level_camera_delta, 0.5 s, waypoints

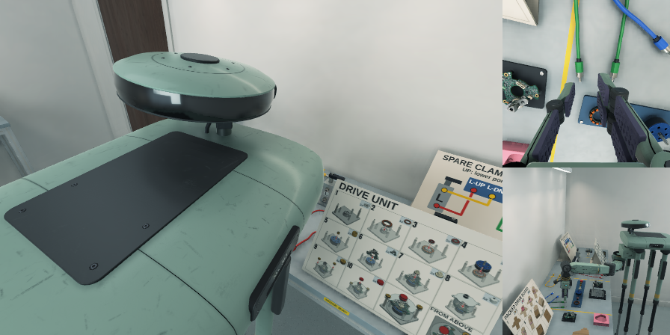R -156 595 1116, 1 100 -1, 91 -1 -42, 30. Base. Camera 681, 1 55 84, 100 -2 0

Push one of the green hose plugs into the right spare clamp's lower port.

R495505512501495501500 B500500500
